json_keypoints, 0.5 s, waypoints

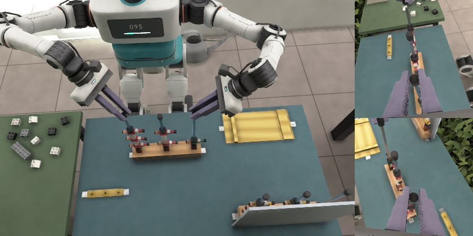R 509 -20 1065, 26 51 -82, 89 -46 0, 17. L 500 207 1044, 4 -70 -71, -100 -4 -2, 17. Base. Camera 943 182 1835, -47 -3 -88, 1 100 -4
{"right": {"points": [477.6, -81.6, 1163.3, 492.8, -11.7, 1065.2, 525.6, -28.6, 1065.1]}, "left": {"points": [494.3, 291.1, 1129.2, 481.2, 206.1, 1043.6, 517.9, 207.6, 1044.3]}, "base": [0.0, 0.0, 0.000]}

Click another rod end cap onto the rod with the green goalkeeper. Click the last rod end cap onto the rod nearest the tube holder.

{"right": {"points": [479.0, -81.1, 1162.4, 501.4, -15.0, 1064.2, 519.5, -24.3, 1064.2]}, "left": {"points": [497.1, 287.5, 1105.5, 490.8, 207.0, 1016.2, 510.8, 207.9, 1016.1]}, "base": [-0.1, 0.0, 0.000]}
